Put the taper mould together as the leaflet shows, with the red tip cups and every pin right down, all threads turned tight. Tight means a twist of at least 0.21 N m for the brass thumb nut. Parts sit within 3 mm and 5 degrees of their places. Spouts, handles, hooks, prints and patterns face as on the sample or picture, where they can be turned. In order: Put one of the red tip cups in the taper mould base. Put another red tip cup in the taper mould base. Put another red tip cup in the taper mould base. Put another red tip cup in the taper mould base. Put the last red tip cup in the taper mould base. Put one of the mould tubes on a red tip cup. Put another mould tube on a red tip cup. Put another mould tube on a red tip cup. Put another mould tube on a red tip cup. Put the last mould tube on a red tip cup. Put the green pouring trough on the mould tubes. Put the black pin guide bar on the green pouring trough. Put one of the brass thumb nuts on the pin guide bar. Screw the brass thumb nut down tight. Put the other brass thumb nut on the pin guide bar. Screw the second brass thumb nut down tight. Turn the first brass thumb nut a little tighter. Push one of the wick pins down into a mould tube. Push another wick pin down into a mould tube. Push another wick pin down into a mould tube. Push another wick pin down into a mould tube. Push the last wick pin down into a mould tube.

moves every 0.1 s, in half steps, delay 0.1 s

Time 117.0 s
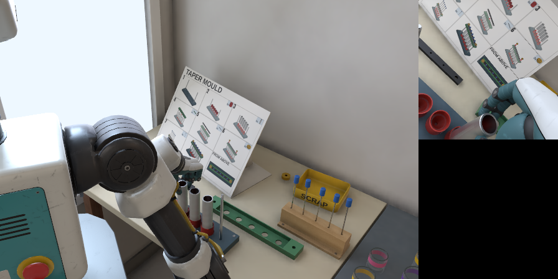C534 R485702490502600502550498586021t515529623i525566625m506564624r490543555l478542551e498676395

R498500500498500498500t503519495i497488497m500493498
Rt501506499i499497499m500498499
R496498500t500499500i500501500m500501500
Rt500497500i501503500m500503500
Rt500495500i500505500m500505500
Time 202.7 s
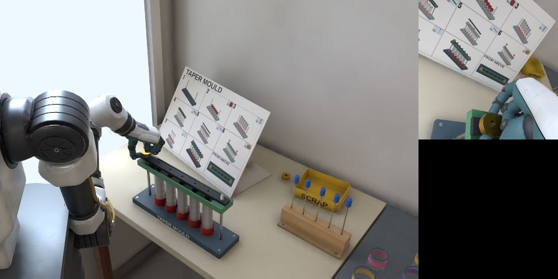C534 R458693513500600501591500542016t516525607i517568608m506543564r491541557l478541552e434680431

hold
hold
hold
R498496498500484500500i500501500m500500504r500500503l500500501
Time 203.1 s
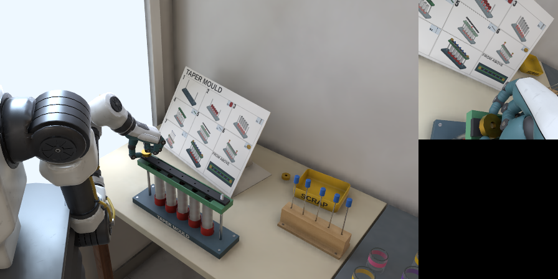C534 R458693513500600500591500542017t516524607i517569608m506543564r490541557l478541552e434680431

R498496498500462500500m500500506r500499504l501497503
R500496498500428500500t500501500m500500506l501499503
R500496498500400500500m500500506r500500505
R500496498500384500500l500500502
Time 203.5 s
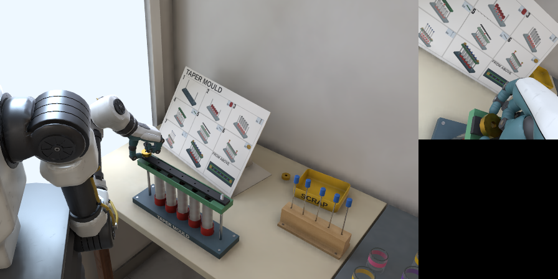C534 R458693514500600500573500568017t517524607i517570608m506543570r491540561l479540555e443681424

R498496500500382500500r499501503
R498496500500384502500r499500502l500500502
R496496500500386502500l500500502
R496498500500386502500
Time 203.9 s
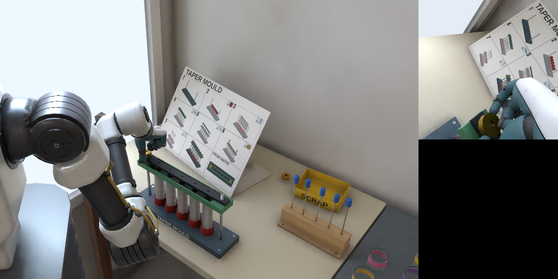C534 R459693514501600500506500600017t517524607i517570608m506543574r490540565l478540557e475673417

R494498501500388502500l500500502
R496498500498392502500m500500501
R496494502498394502500l501500501
R496494502500394502500
